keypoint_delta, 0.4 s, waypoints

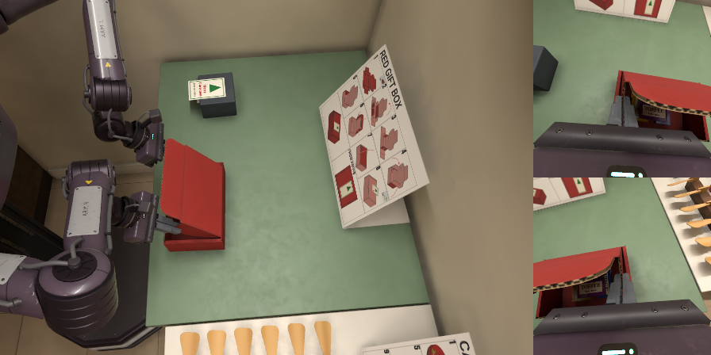R -227 914 324, 63 78 2, -3 5 -100, 2. L -232 911 526, 63 77 3, 10 -4 -99, 2. Base. Camera 1055, 0 89 45, 100 0 0

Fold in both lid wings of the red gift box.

R500500500501499517501500485 L500501500499501503500500494 B500500500
